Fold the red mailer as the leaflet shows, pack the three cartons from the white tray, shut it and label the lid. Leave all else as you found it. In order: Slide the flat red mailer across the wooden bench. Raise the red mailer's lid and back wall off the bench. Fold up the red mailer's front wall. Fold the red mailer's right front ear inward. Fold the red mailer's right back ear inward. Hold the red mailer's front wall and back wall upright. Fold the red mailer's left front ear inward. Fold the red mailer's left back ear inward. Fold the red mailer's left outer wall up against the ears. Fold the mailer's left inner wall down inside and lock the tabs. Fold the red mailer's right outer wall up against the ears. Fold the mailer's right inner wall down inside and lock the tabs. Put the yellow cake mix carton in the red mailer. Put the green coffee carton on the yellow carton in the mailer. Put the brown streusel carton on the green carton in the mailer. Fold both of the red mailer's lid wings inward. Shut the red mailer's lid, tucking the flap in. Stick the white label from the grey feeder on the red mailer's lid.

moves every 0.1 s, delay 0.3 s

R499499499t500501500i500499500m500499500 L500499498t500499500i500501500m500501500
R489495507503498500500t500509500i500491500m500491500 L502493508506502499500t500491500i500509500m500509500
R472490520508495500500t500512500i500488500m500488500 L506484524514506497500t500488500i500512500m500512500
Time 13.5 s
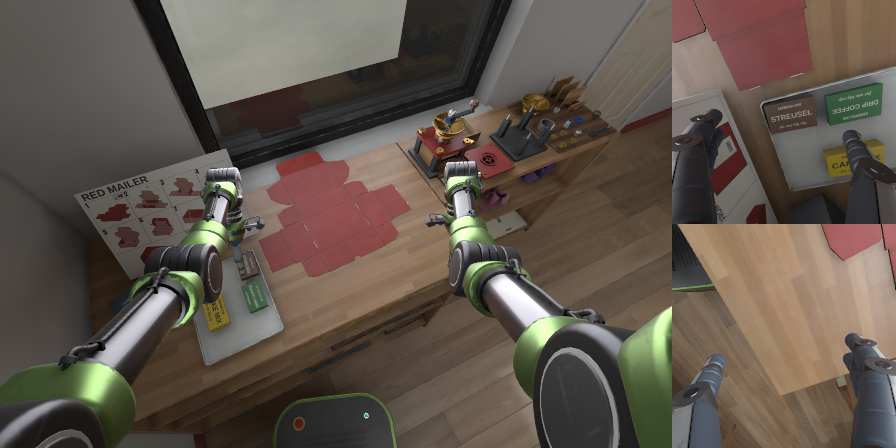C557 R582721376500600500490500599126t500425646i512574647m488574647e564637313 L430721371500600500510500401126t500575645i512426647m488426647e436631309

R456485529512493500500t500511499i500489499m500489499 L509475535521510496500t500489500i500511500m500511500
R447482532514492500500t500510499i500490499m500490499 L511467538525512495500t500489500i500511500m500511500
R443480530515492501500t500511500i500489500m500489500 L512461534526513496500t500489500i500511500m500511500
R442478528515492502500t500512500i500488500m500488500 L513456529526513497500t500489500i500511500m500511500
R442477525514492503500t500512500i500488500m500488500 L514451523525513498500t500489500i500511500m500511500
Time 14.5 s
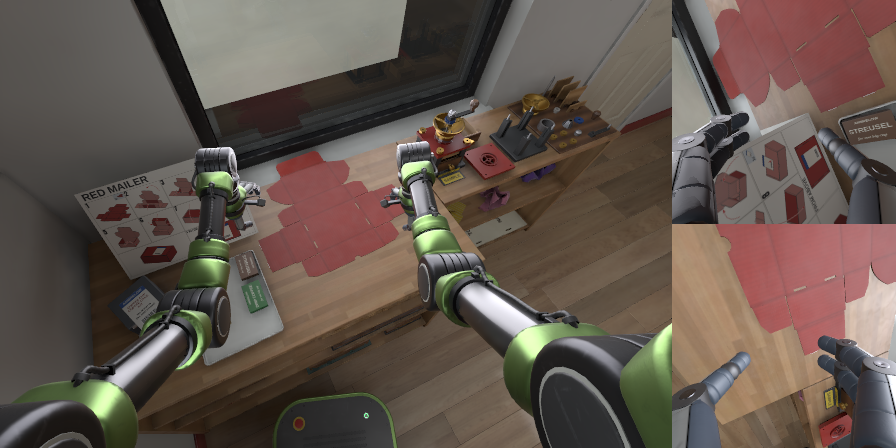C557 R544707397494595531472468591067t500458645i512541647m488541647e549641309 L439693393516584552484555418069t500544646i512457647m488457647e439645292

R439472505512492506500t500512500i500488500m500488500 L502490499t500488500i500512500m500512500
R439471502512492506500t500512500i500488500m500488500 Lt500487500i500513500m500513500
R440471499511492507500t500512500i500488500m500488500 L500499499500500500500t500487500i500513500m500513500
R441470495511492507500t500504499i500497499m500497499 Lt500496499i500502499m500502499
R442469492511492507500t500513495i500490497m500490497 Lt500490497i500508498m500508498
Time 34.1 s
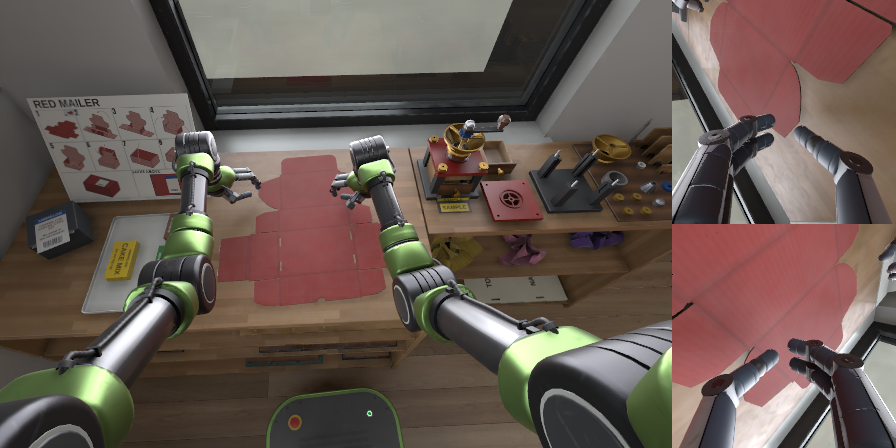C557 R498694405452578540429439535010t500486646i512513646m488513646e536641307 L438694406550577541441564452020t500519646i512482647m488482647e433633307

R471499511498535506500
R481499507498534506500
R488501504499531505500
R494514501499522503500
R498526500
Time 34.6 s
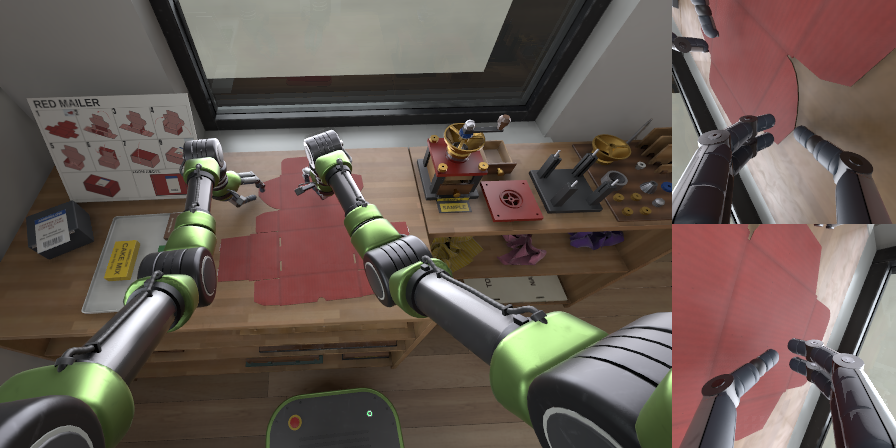C557 R480694413475577559466436569010t500486646i512513646m488513646e525631314 L439699407549576542442565451020t500519646i512482647m488482647e434632307

R501530499
R501524498
R502516498
R502513497
R502511499t500491503
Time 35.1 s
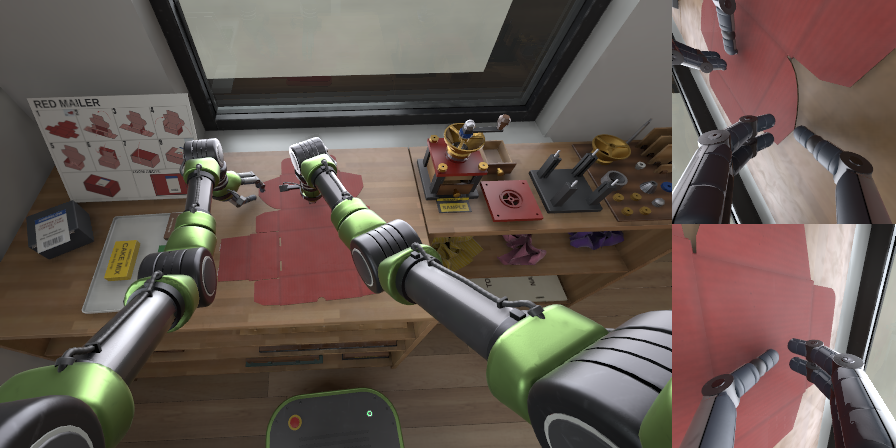C557 R478702414485577562481436574008t500488645i512513646m488513646e521626317 L439699407549576542442565451020t500519646i512482647m488482647e434632307

Rt500488505
Rt500485506
Rt500482507
Rt500480508
Rt500478508
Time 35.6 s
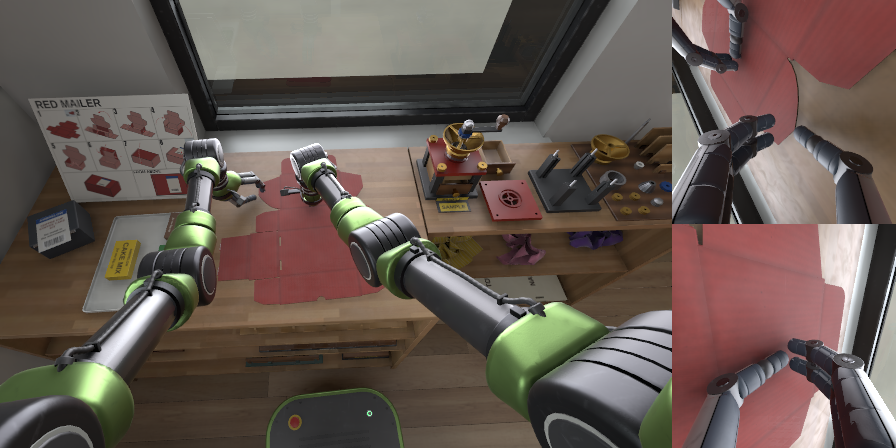C556 R478704415485577563481436574000t500496641i512513646m488513646e520625319 L439699408549576542442565451020t500519646i512482647m488482647e434632309

Rt500476508 L501506500
Rt500475508 L502510501
Rt500474508 L504510503
Rt500472508 L506507505
Rt500471508 L509504508
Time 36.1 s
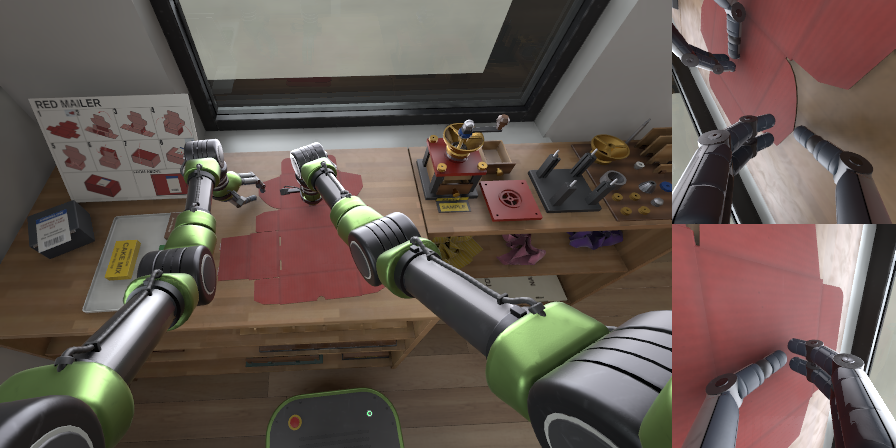C556 R478703415485576563482435574002t500493642i512513646m488513646e520625320 L439701408549576542442565451020t500519646i512482647m488482647e434631310

Rt500470508 L511502510
Rt500469508 L510500509
R502512497t500469508 L508498507t500503501
Rt500469507 L507495506
Rt500469506 L506492505
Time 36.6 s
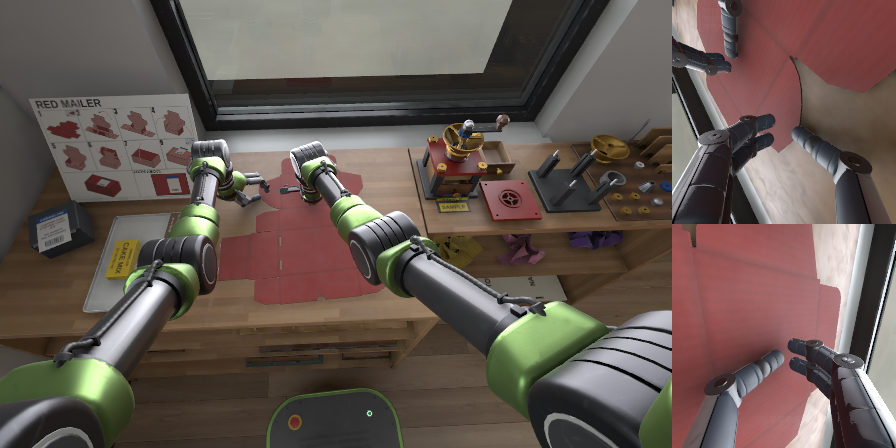C556 R478703416485576563482435574005t500491644i512513646m488513646e520624320 L442702411549577541441564451020t500519645i512482647m488482647e435627314

Rt500468506 L507489504t500497500
L508486503t500494500
Rt500467506 L509485503t500491499
Rt500467506 L511485502t500489498
Rt500466506 L514485503t500486497
